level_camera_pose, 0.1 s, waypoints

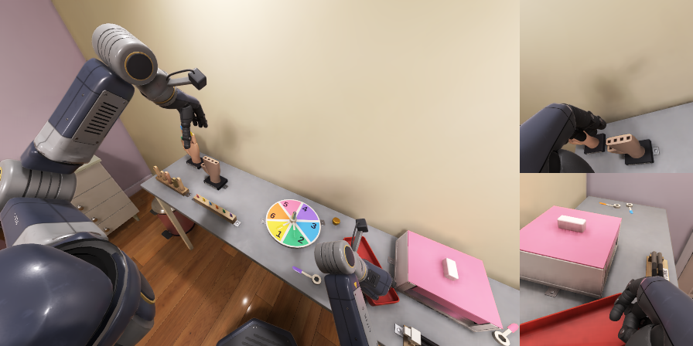R 327 577 185, 29 87 41, 81 1 -59, 24, tips 16 20 106, 16 74 107, 6 44 74, -10 40 66, -21 39 60. L -187 261 449, 0 100 0, -14 0 -99, 96, tips 15 12 123, 21 -106 124, 4 -106 125, -13 -107 122, -28 -104 102. Base. Camera 656, 0 68 73, 100 0 0
R582644296529587541581501441024t500500500i500500500m500500500r500500500l500500500 L453565362500600500486500401096t500500500i500500500m500500500r500500500l500500500 B500500500

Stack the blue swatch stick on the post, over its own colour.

R596644284530586540580500440023m499500499r500501499l499500500 L454565362500600500486500401096 B500501500
